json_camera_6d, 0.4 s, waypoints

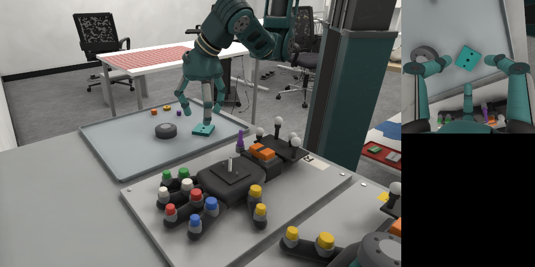R 7 -53 681, 3 88 47, 93 14 -33, 68, tips 0 -42 152, 36 21 153, -37 21 152. Base. Camera 332, -3 -88 -47
{"arm": {"position": [0.007, -0.053, 0.681], "rotation": [0.357, -0.449, 0.819, 0.934, 0.144, -0.328], "gripper": 0.068, "thumb": [0.000, -0.042, 0.152], "index": [0.036, 0.021, 0.153], "middle": [-0.037, 0.021, 0.152]}, "base": [0.000, 0.000, 0.000]}

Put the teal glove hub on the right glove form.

{"arm": {"position": [0.009, -0.018, 0.699], "rotation": [0.348, -0.451, 0.822, 0.937, 0.140, -0.320], "gripper": 0.068, "thumb": [0.000, -0.042, 0.152], "index": [0.037, 0.022, 0.152], "middle": [-0.037, 0.021, 0.152]}, "base": [0.000, 0.000, 0.000]}
